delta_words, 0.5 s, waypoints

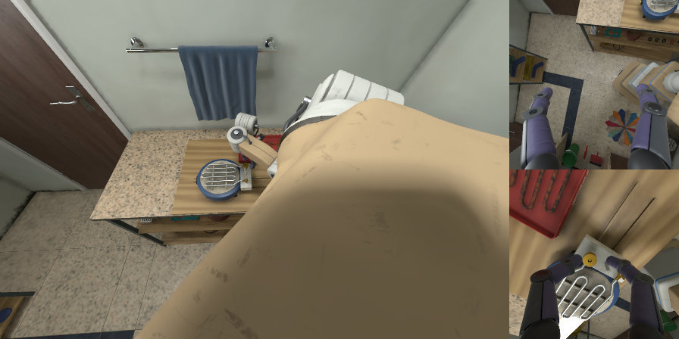R -21 645 483, 1 100 1, 56 0 -83, 37, tips 0 -27 146, 0 27 146. L -359 196 -198, -25 90 35, 95 15 29, 126, tips 0 75 146, 0 -74 147. Base. Head -63 55. Camera 787, 1 82 57, 100 -2 0

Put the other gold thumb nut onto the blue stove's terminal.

R right 133 up 9 near 33 ccw 43 open 1t500500500i500500500 L right 2 E501500
